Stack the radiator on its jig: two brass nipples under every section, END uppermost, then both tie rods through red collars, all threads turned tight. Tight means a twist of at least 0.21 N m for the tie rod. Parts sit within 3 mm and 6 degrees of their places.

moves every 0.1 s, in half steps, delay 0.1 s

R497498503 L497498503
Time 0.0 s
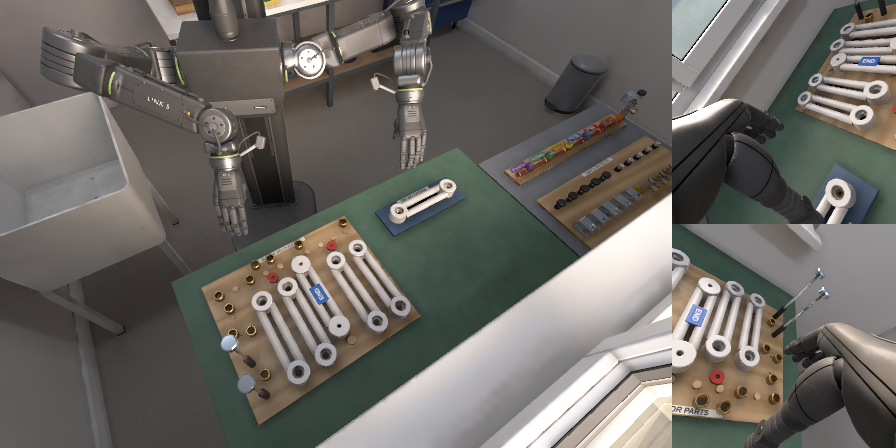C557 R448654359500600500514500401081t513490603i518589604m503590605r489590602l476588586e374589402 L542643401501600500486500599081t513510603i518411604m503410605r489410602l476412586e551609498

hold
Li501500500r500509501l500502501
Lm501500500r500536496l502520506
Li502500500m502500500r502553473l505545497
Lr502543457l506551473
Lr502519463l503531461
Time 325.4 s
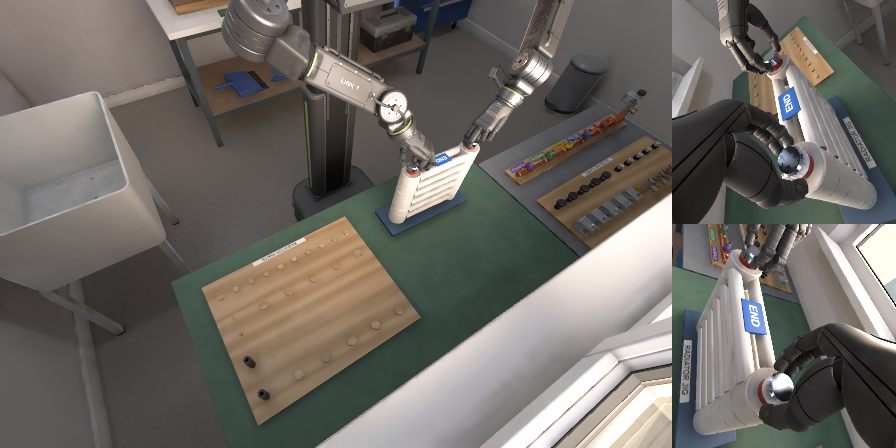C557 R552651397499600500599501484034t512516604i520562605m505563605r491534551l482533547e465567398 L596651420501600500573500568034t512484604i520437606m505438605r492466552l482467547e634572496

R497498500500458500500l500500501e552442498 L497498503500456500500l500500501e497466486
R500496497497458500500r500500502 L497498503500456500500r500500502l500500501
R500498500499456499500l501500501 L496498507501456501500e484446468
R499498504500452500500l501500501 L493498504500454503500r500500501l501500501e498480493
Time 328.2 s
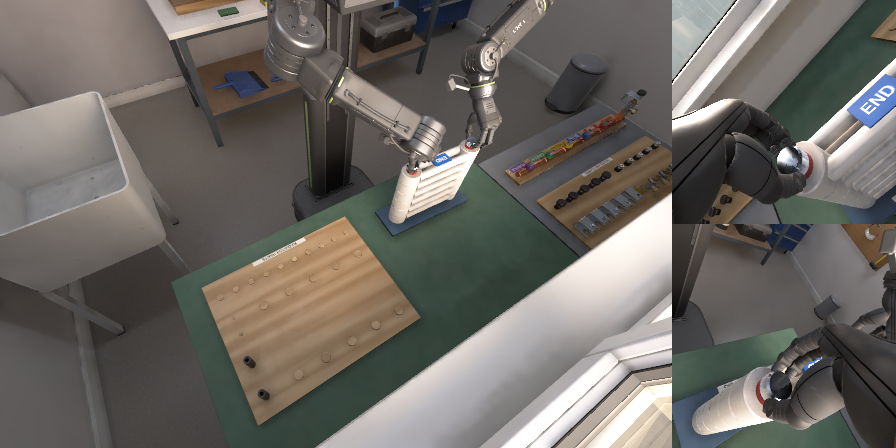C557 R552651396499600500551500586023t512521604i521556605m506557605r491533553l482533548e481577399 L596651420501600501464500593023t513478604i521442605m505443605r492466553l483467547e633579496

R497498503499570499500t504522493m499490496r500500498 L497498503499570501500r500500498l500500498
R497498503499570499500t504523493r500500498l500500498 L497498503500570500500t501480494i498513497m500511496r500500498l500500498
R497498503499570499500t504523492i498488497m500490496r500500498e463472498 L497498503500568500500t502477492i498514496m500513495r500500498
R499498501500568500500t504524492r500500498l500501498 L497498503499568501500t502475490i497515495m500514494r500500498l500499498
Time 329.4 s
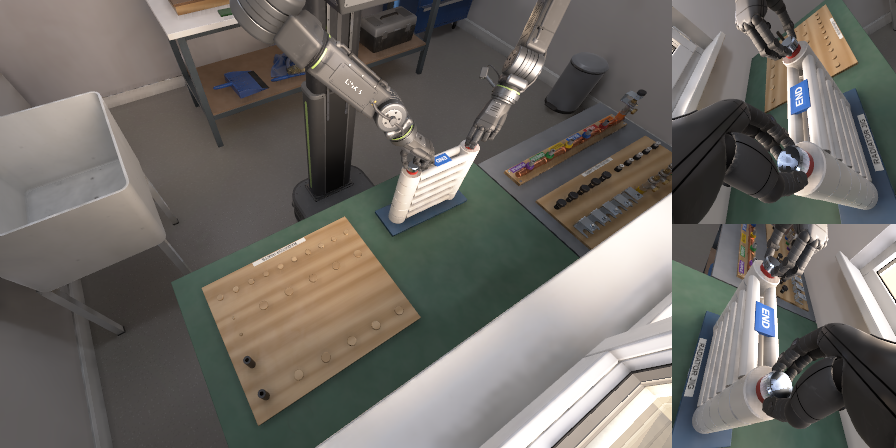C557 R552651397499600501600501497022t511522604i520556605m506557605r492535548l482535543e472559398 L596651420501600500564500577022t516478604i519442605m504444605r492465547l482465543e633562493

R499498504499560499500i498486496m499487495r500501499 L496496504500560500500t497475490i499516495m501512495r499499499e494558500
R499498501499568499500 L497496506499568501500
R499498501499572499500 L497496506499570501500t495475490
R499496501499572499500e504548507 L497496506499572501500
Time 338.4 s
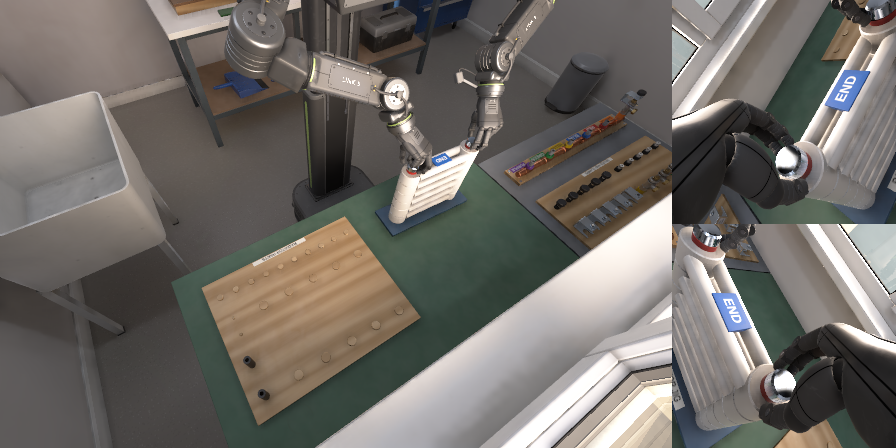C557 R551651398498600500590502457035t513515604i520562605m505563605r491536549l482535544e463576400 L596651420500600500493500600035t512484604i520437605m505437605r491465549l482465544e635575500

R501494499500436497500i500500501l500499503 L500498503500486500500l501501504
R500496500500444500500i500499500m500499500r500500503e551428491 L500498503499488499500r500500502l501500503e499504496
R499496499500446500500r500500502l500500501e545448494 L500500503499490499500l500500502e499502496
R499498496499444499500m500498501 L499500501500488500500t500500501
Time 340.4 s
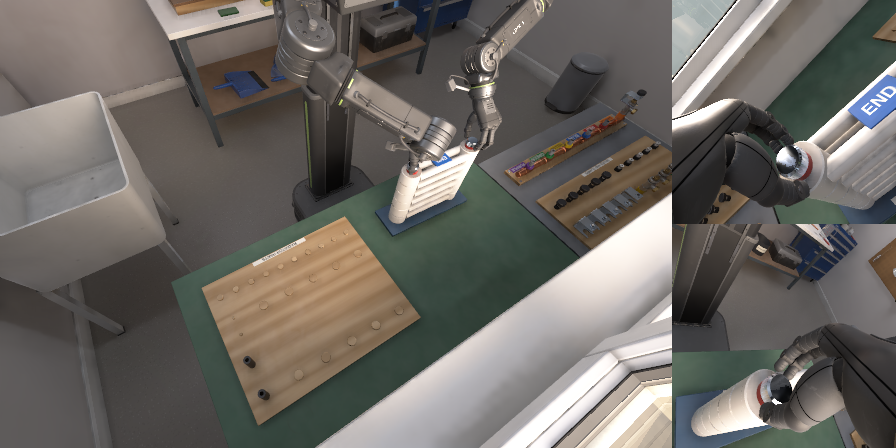C557 R551651397500600500525500597030t513518604i520561605m505560605r491533556l482532550e485579400 L596651420500600500458500591037t512485605i520436606m505436605r492467556l482467550e633580497

R499500501499504501500t500499500i500496500m500495500
Ri500496500m499500500
R499498501500504500500
R500498500500518500500i501500500m500499499
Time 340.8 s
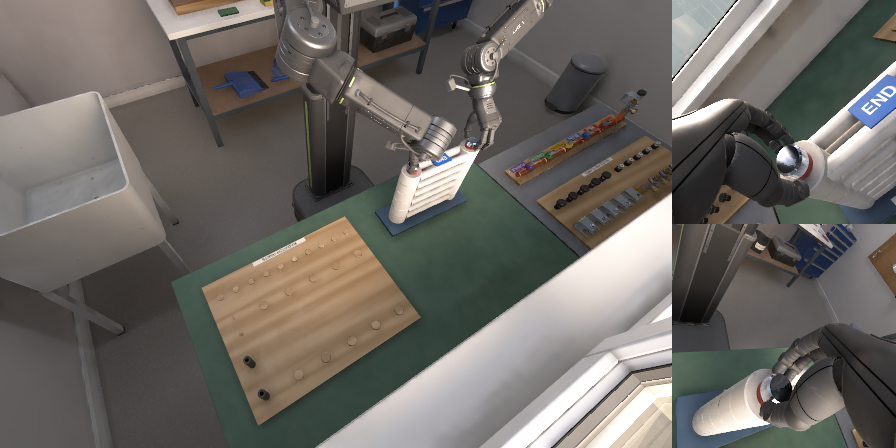C557 R551651397499600500526501596027t513517604i520556605m505558605r491533556l482532550e486578400 L596651421500600500458500591037t512485605i520436606m505436605r492467556l482467550e633580497

R500498500500538500500t501511498i500496499m500494498r500500499l500501499
R499500501500556500500t501517496i499493498m500491497r500500497l501500498
R496498501500566500500t501512497i499494498m500493498l501500498
R496498501499568499500t501514497i499493498m500492498l501500498e443488495
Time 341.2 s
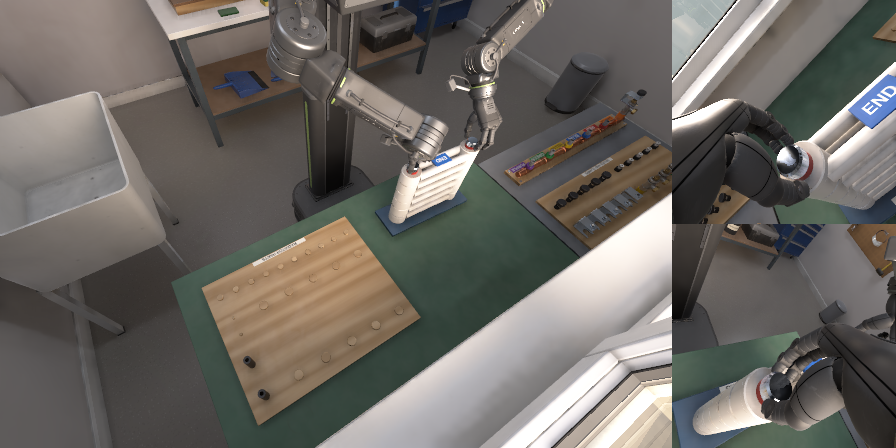C557 R552651397499600500547501588023t512520604i520556605m505556605r491533554l482533549e481578399 L596651420500600500458500591037t512485605i520436606m505436605r492467556l482467550e633580497

R497498503499570499500t502516496i499492498m500491497r500500498l501500498
R499498501500570500500t503519495i498491498m500489496r500500498
R497498503501570499500t504521493i498489497m500488495r500500498l500500498e460476498
R497498500501568499500t504524492i498488496m499486494r500500498l500500498
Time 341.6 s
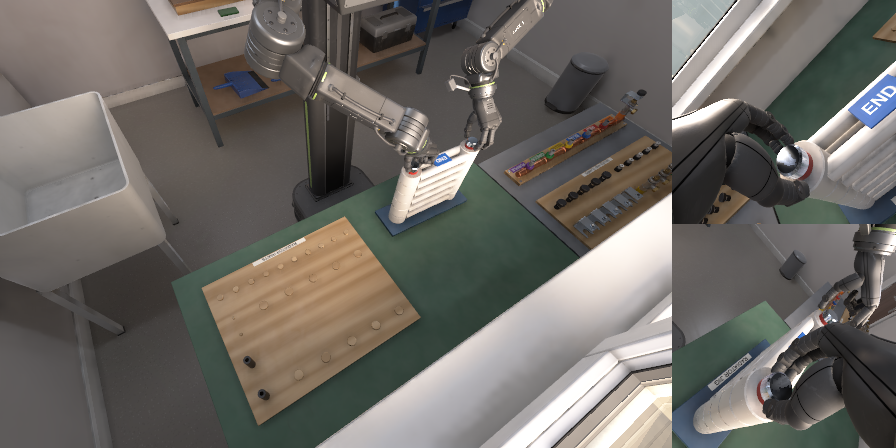C557 R552651397499600500578501562023t512521604i520556605m505556605r492533552l483533547e472575399 L596651421500600500458500591037t512485605i520436606m505436605r492467556l482467550e633580497

R496498501500568500500t504525491i498487496r500500498
R497498503500570500500r500500498l500501498
R497500500497570500500r500501498
R496498501499568499500e518438495
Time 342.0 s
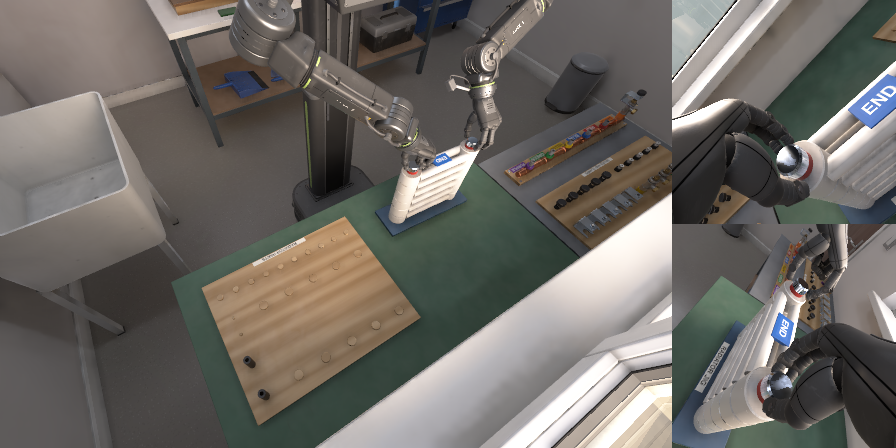C557 R552651397499600500597501526022t512521604i520556605m504556605r492533549l482533544e468569398 L596651421500600500458500591037t512485605i520436606m505436605r492467556l482467550e633580497

R496498504501562499500
R497500506503560500500
R497500503500562500500
R497498503499566499500
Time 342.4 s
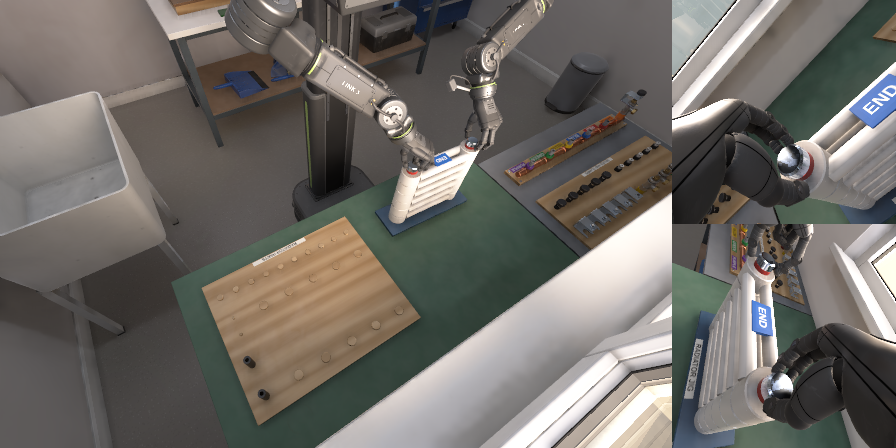C557 R552651397499600501599501489022t511522604i520556605m504556605r492534548l482534544e468563398 L596651420500600500458500591037t512485605i520436606m505436605r492467556l482467550e633581497

R496498501497570500500
R496498501497572500500
R496498501499572499500
R496498501499572499500e517538505
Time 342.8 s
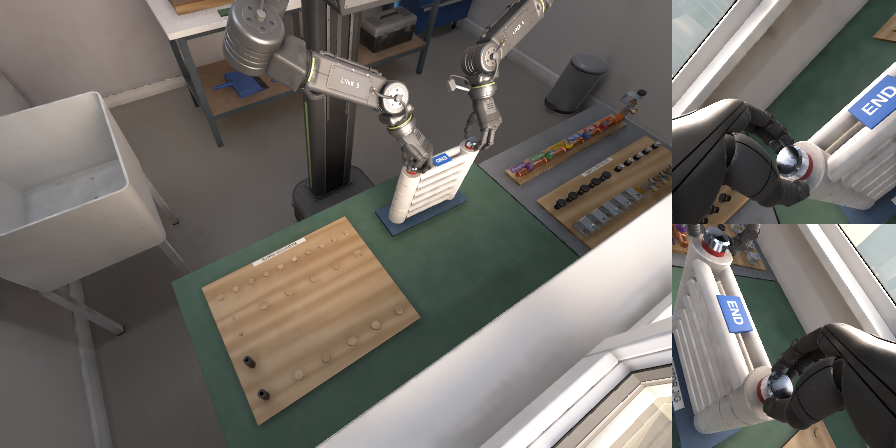C557 R552651397499600501587501452022t512522604i520556605m504556605r492534548l482534544e463574399 L596651420500600500458500591037t512485605i520436606m505436605r492467556l482467550e633581497

R496498501500570500500
R496498501499570501500
R497498503499570501500e547520501
R497498503499564501500
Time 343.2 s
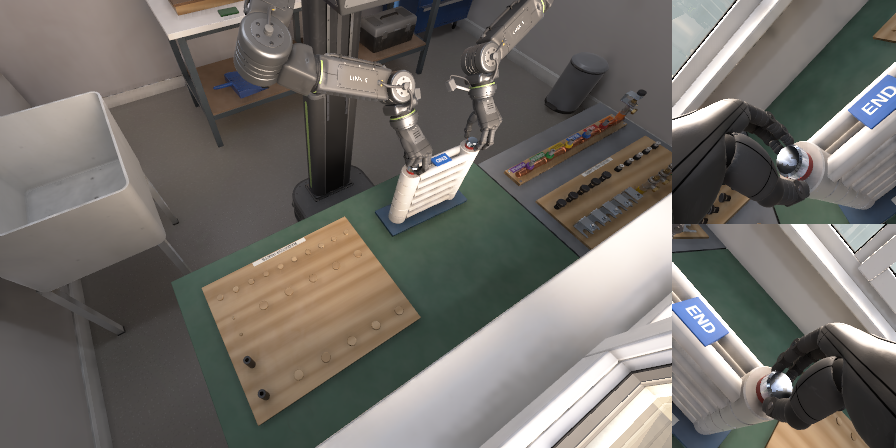C557 R552651397500600501561501421022t513522604i520556605m504556605r492534548l482534544e466580400 L596651420500600500458500591037t512485605i520436606m505436605r492467556l482467550e633580497

R497498503499544501500
hold
hold
hold
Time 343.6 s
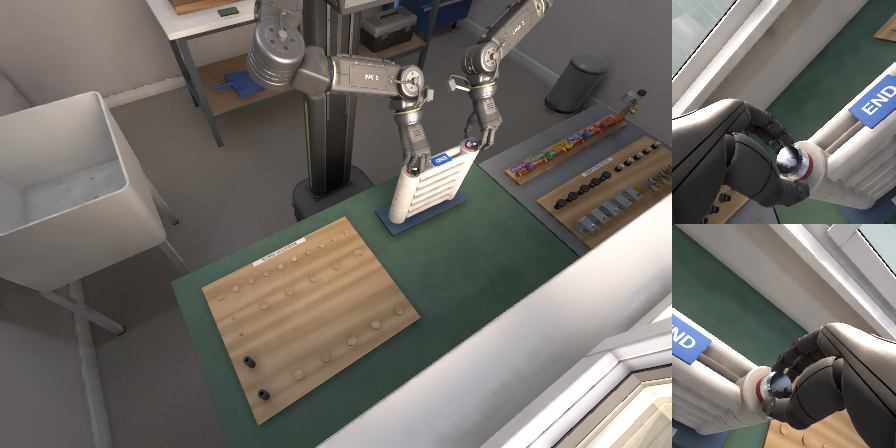C557 R552651397500600501540500409022t512522604i520556605m504556605r492534548l482534544e471583400 L596651420500600500458500591037t512485605i520436606m505436605r492467556l482467550e633580497

Rt503521493i498487496m500487495r500501499
R496498501500498500500t501510498i499494499m500494498
Rt500499500i500501500m500501500r500499500
R497498503500490500500r500499501
R497500503501452501500t500499500i500502500m500502500e473478496
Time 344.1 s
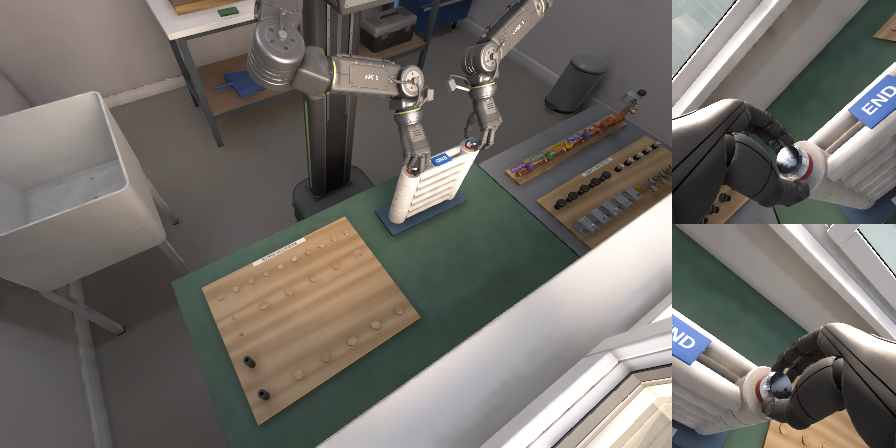C557 R552651397500600500541500409024t513520604i520557606m504557605r492534548l482534544e471583400 L596651421500600500458500591037t512485605i520436606m505436605r492467556l482467550e633580497

R497500503501410501500t500498500i500502500m500502500
R496500501501378501500t500496500i500503500m500503500e452442492
R497498503500368500500t500496500i500504500m501504500r500500502l500500502
R497496500500392497500r500501504l500499502
